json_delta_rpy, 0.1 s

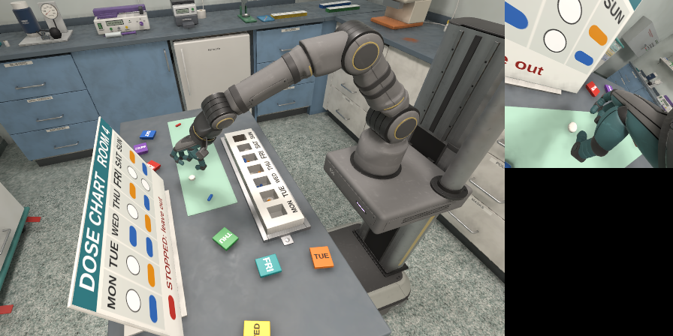R 607 -91 47, -1 0 -100, 76 -65 -1, 23, tips 14 14 90, 13 64 91, 5 36 62. Base. Camera 607 486 536, -22 -71 -67, -95 31 -2

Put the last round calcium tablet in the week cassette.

{}
